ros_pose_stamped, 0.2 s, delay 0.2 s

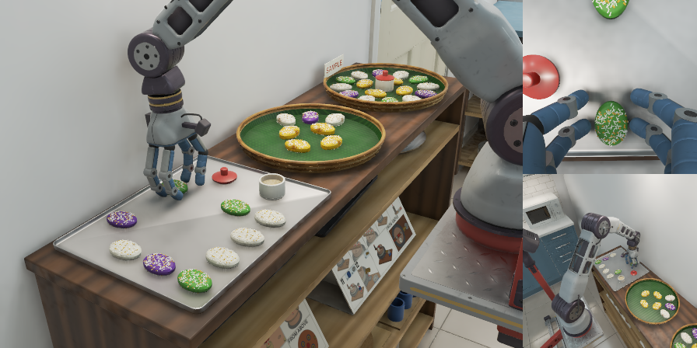R 814 199 22, -9 0 -100, 0 100 0, 45, tips 18 -30 147, 18 30 147, -18 30 147, -18 -30 146. Camera 139 914 544, 50 -73 -46, -83 -56 -3
pose: {position: {x: 0.8142, y: 0.1994, z: 0.0216}, orientation: {x: 0.002, y: -0.999, z: 0.001, w: 0.047}}
gripper: {position: 0.0445}
thumb: {thumb_x: 0.0184, thumb_y: -0.0302, thumb_z: 0.1469}
index: {index_x: 0.0184, index_y: 0.0304, index_z: 0.1466}
middle: {middle_x: -0.0184, middle_y: 0.0303, middle_z: 0.1466}
ring: {ring_x: -0.0184, ring_y: -0.0302, ring_z: 0.1463}

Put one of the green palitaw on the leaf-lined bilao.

pose: {position: {x: 0.8143, y: 0.1995, z: 0.0216}, orientation: {x: 0.002, y: -0.999, z: 0.001, w: 0.047}}
gripper: {position: 0.0307}
thumb: {thumb_x: 0.0184, thumb_y: -0.0229, thumb_z: 0.1469}
index: {index_x: 0.0184, index_y: 0.0243, index_z: 0.1465}
middle: {middle_x: -0.0184, middle_y: 0.0240, middle_z: 0.1466}
ring: {ring_x: -0.0184, ring_y: -0.0253, ring_z: 0.1463}
